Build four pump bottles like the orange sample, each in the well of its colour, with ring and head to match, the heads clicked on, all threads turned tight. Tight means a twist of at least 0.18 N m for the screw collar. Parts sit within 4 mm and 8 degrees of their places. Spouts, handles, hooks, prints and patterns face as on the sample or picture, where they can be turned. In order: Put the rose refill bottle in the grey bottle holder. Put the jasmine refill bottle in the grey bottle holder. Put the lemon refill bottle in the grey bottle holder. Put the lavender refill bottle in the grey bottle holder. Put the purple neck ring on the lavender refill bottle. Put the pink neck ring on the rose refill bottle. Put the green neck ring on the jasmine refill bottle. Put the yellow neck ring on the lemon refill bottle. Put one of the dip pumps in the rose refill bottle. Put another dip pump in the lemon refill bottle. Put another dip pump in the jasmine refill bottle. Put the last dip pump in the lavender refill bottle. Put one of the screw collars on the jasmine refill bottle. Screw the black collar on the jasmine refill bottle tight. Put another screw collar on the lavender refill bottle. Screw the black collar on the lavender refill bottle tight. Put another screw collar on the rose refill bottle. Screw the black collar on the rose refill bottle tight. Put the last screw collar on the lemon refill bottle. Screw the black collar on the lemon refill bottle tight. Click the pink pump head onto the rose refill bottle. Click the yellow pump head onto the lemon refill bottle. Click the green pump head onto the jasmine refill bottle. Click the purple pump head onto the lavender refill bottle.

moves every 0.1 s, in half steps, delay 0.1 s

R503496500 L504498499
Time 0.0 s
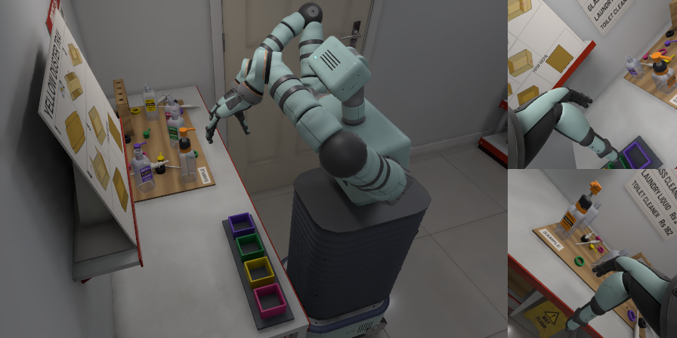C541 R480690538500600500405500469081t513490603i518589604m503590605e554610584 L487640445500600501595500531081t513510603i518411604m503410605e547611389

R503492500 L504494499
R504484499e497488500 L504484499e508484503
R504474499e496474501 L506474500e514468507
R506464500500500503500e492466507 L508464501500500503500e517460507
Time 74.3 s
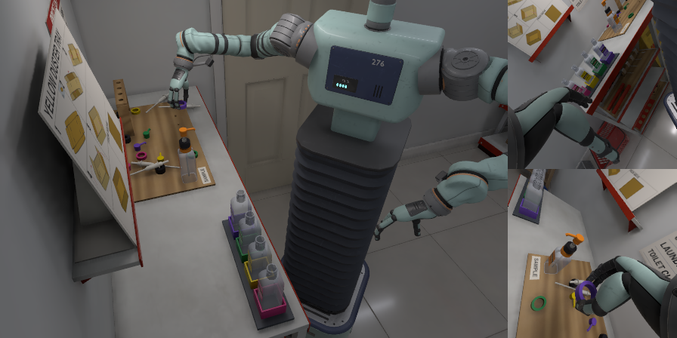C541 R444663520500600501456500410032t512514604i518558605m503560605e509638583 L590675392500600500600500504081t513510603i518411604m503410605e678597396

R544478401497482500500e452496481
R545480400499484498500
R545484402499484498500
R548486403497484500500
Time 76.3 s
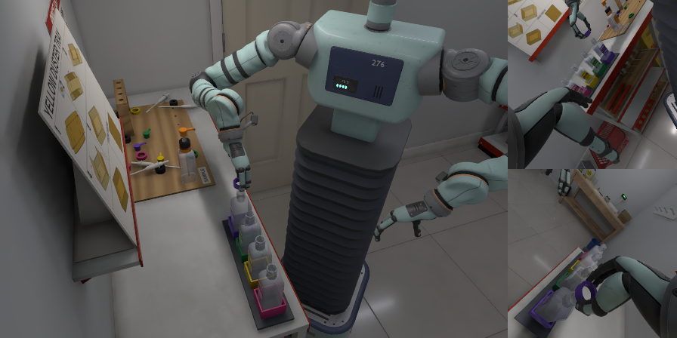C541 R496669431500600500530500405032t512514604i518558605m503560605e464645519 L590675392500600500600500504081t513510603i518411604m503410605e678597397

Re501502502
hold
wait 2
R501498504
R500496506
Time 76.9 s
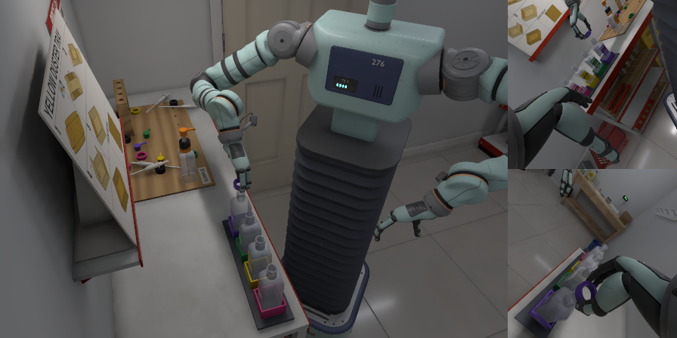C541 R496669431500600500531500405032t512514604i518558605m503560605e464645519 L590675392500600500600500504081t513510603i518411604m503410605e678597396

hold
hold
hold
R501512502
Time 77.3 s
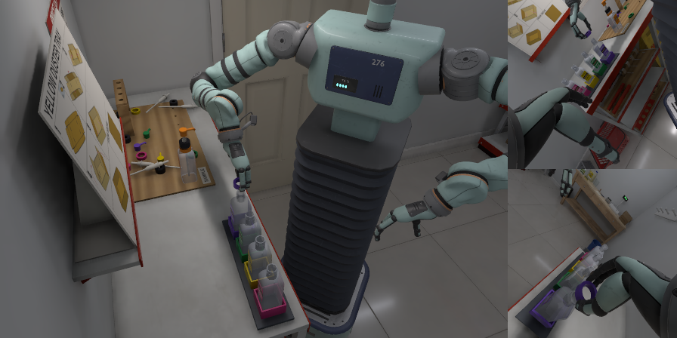C541 R496669431500600500531500405032t512514604i518558605m503560605e464645519 L590675392500600500600500504081t513510603i518411604m503410605e678597396

R501528502500500497500
R503534503
R503534503
R501534502
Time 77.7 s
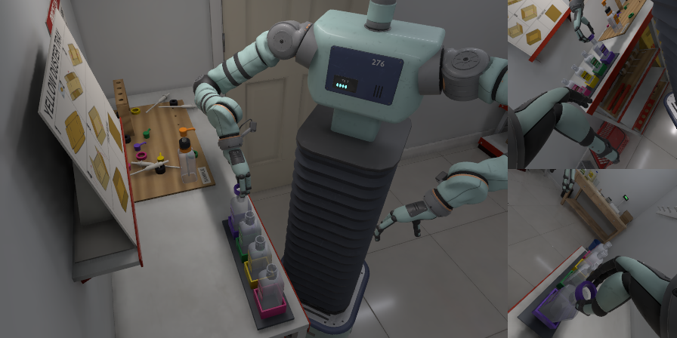C541 R496675431502600500531499405032t512514604i518558605m503560605e466648521 L590675392500600500600500504081t513510603i518411604m503410605e678597396

R500532503
R500524503
R501516502
R501508502
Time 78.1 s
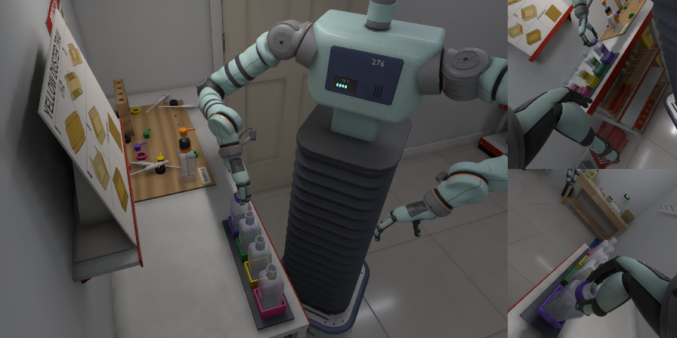C541 R496682431502600500531499405032t512514604i518558605m503560605e469652522 L590675392500600500600500504081t513510603i518411604m503410605e678597396

hold
hold
hold
Rt500506499i500496499m500498500
Rt499500500i500499500m500499500
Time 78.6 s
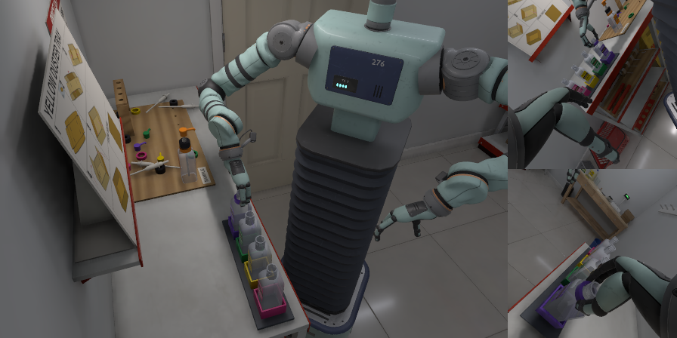C541 R496683431502600500531499405032t512514604i518558605m503560605e470652523 L590675392500600500600500504081t513510603i518411604m503410605e678597396

R501496502t500499500i500501500m500501500
Rt500499500i500502500m500502500
Rt500498500i500503500m500503500
Rt500497500i500503500m500503500
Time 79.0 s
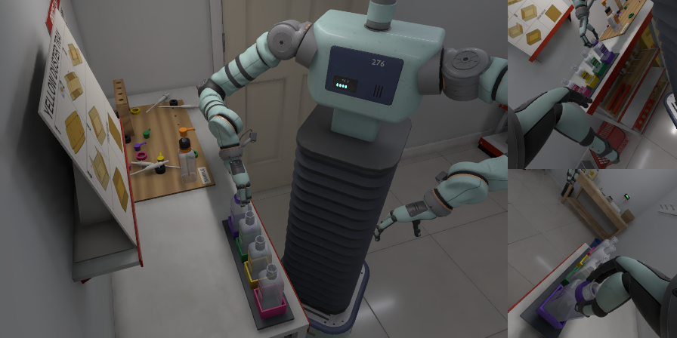C541 R496683431502600500531499405035t512512604i518559605m503561605e470652522 L590675392500600500600500504081t513510603i518411604m503410605e678597396

Rt501496500i500507500m500506500
Rt501498500
Rt501500500i500505500m500504500
Rt500501500m500502500
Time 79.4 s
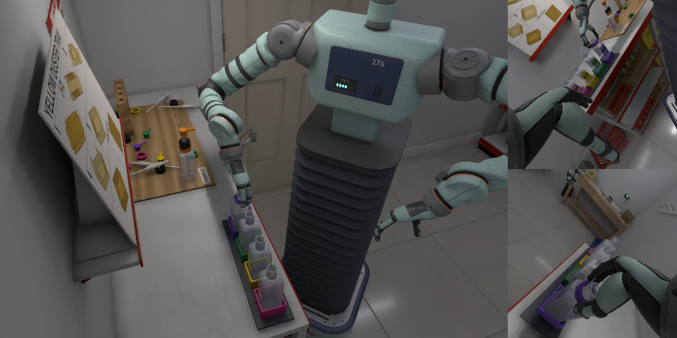C541 R496683431502600500531499405044t513509604i518565605m503566605e470652522 L590675392500600500600500504081t513510603i518411604m503410605e678597396

hold
hold
R497476503500504500500t500496500i500506500m500505500
R494456505500508500500t500490500i500511500m500511500
R481452509500512500500t500487500i500514500m500514500e484478503
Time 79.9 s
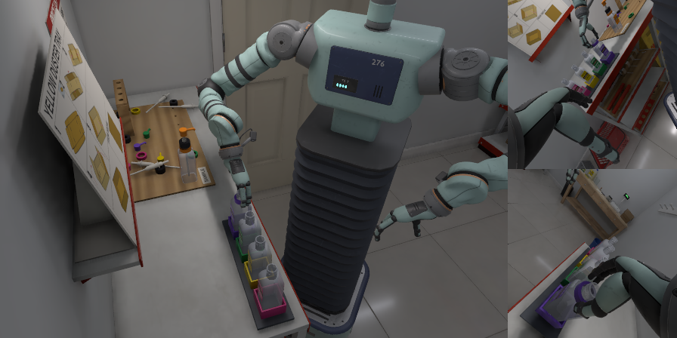C541 R496681431502600500530499404046t513510604i518568605m503569605e469651522 L590675392500600500600500504081t513510603i518411604m503410605e678597396

R462456517500518500500e485476519
R438466530500520500500e483468539
R418476540500522500500e488464556
R408486546501520502500e494466563
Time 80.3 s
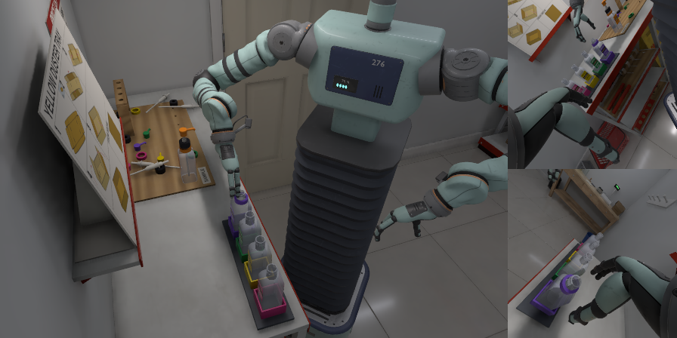C541 R487672435502600500518499402072t513497604i518582605m503582605e465645527 L590675392500600500600500504081t513510603i518411604m503410605e678597396

R407496549501518502500
R410504552498516501500
R413508555500516503500e513484558
R415512558501516502500e517490549
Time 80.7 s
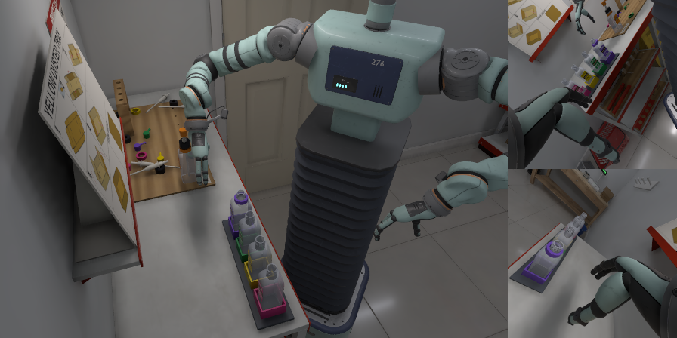C541 R467671445502600499503499400073t513497604i518582605m503582605e465638541 L590675392500600500600500504081t513510603i518411604m503410605e678597396

R418514558501514502500e518492545
R419516563501514502500e520494541
R422520566501514502500e520498535
R425522569501514502500e520502533
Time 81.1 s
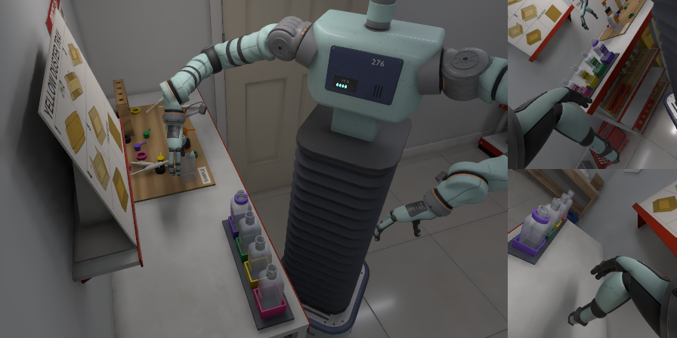C541 R448675459501600499492500400073t513497604i518582605m503582605e469636551 L590675392500600500600500504081t513510603i518411604m503410605e678597396

R426522570501514502500e519504528
R428524573501514502500
R433526575501514502500
R437528577501514502500
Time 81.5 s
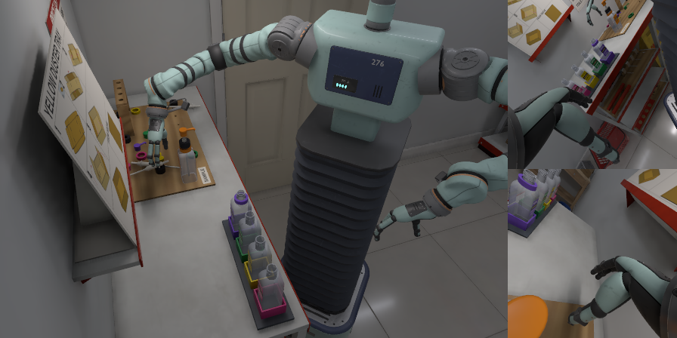C541 R431680474501600499482500402073t513497604i518582605m503582605e474637558 L590675392500600500600500504081t513510603i518411604m503410605e678597396

R440528577501514502500
R441530578501514502500
R444532581501516502500
R448534583501516502500
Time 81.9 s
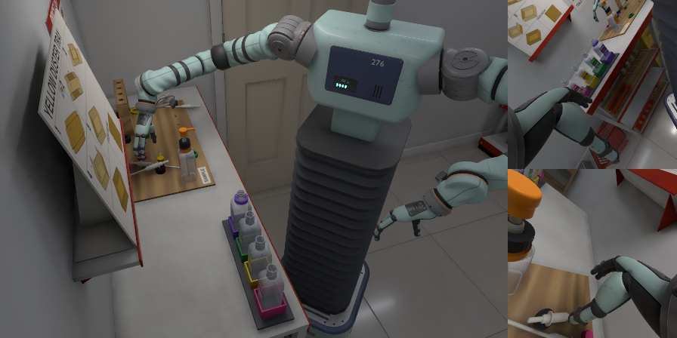C541 R417687492501600499471499404073t513497604i518582605m503582605e477638561 L590675392500600500600500504081t513510603i518411604m503410605e678597396

R450536583501518502500
R453538581501522502500
R461538574501524502500
R475532551501520502500
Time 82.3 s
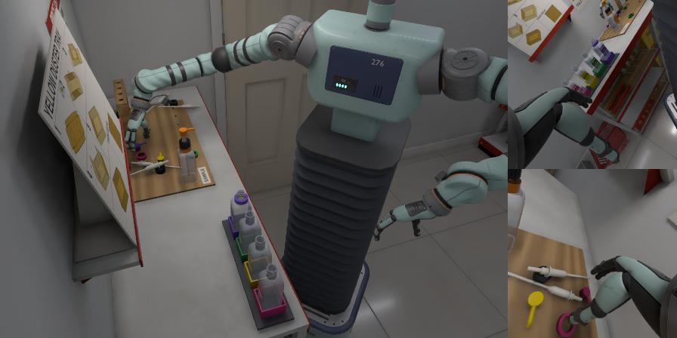C541 R405695510500600499457499410073t513497604i518582605m503582605e479641560 L590675392500600500600500504081t513510603i518411604m503410605e678597396

R488522526503516500500
R498510510503510500500
hold
hold
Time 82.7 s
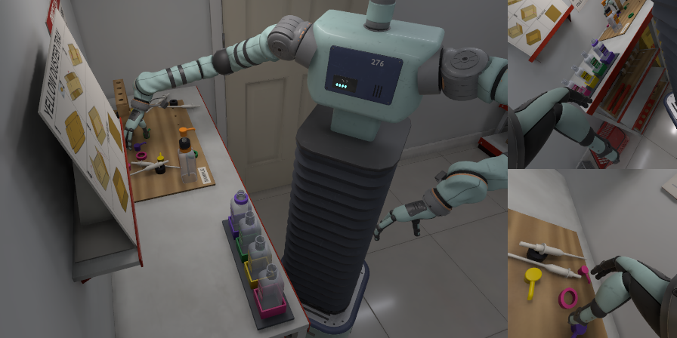C541 R401700518500600500447500415073t513497604i518582605m503582605e479643560 L590675392500600500600500504081t513510603i518411604m503410605e678597396

hold
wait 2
R502498499
hold
R503496497
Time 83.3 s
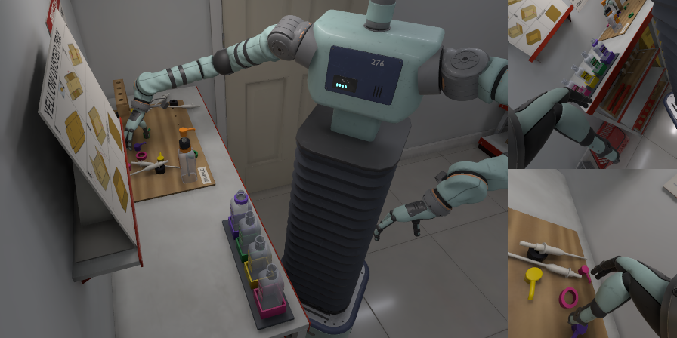C541 R401700518500600500447500415073t513497604i518582605m503582605e479643560 L590675392500600500600500504081t513510603i518411604m503410605e678597396

hold
hold
hold
R500516500t500505500i500495500m500495500
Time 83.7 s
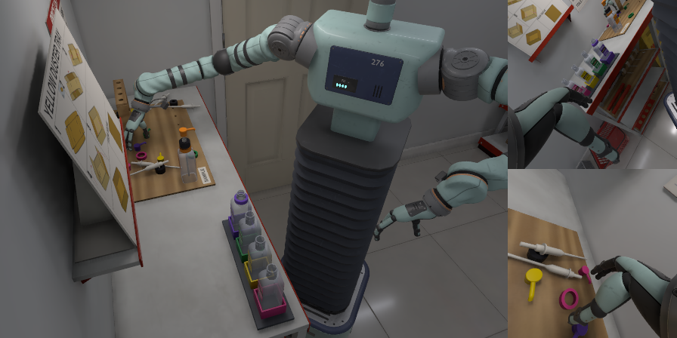C541 R401700518500600500447500415073t513497604i518582605m503582605e480643560 L590675392500600500600500504081t513510603i518411604m503410605e678597396

R500536500
R501546502t500505500i500495500m500495500
R501550502t500505500i500495500m500495500
R501542502t500505500i500495500m500495500
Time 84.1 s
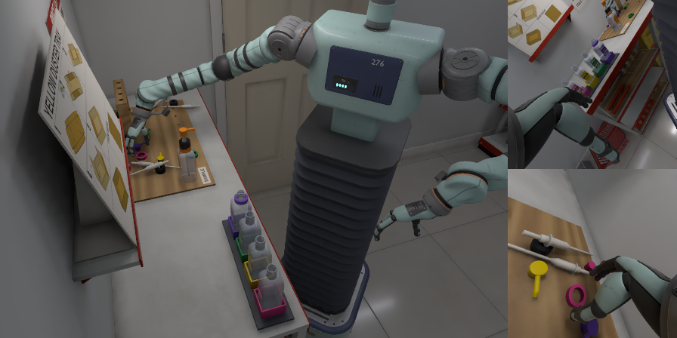C541 R401709518500600500447500415063t513502604i518577605m503577605e479646556 L590675392500600500600500504081t513510603i518411604m503410605e678597396

R501528502498502501500t500505500i500495500m500495500
R503514500t500505500i500495500m500495500
R502500499500500500500t500505500i500495500m500495500
Rt500505500i500495500m500495500
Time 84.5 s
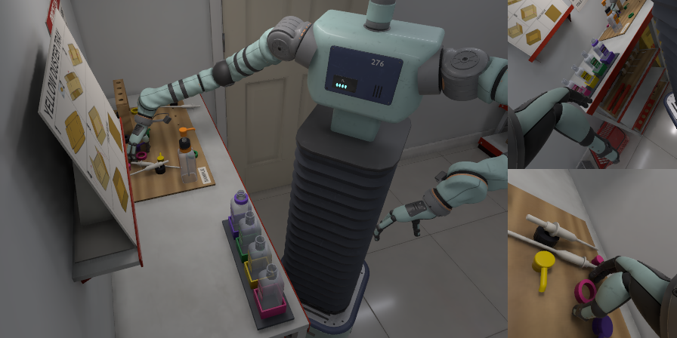C541 R401715518500600499446499416052t513507604i518571605m503572605e479650552 L590675392500600500600500504081t513510603i518411604m503410605e678597396

R501496502t500504500i500495500m500495500
Rt500504500i500495500m500495500
Rt500504500i500495500m500495500
Rt500504500i500495500m500495500
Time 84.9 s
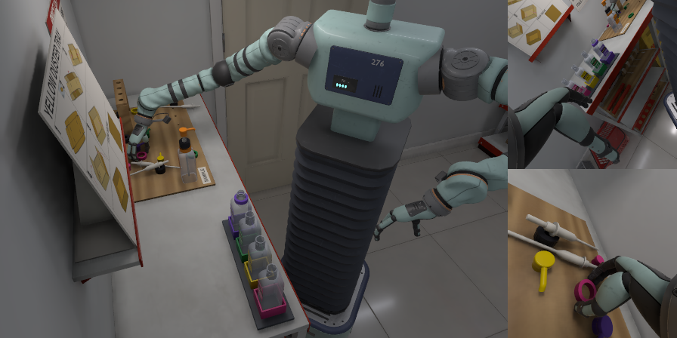C541 R401715518500600499446499416041t513512604i518565605m503566605e479650552 L590675392500600500600500504081t513510603i518411604m503410605e678597396

Rt500504500i500495500m500495500
Rt500504500i500495500m500495500
Rt500499500i499500500m500495500
Rt500501500i500499500m500499500
Rt500506499i500496499m500499499
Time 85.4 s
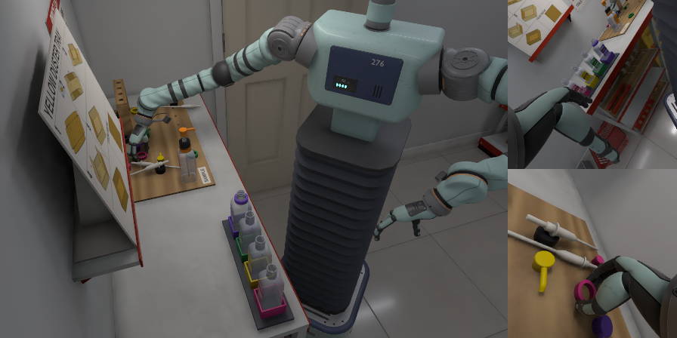C541 R401715518500600499446500416035t513514605i518561606m503560606e479650552 L590675392500600500600500504081t513510603i518411604m503410605e678597396

Rt501512498i500493499m500499499
Rt500510499i500495499
Ri499494499m500497499
hold
